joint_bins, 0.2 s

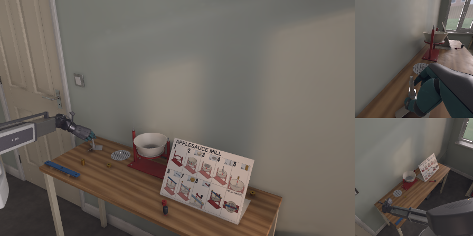R joints -46 76 167 -53 -62 138, 662 423 92, 53 32 -79, 51 -86 0, 16, tips 15 23 122, 15 72 123, 6 36 87, -8 32 78, -18 33 70. Torso joints 697. Base. Camera 137 -1275 995, 53 74 -41, 82 -57 1

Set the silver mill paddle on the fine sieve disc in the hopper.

128 128 128 128 128 128 43 128 129 128 128 128 128 128 128 128 128 128 128 128 128 128 128 128 128 128
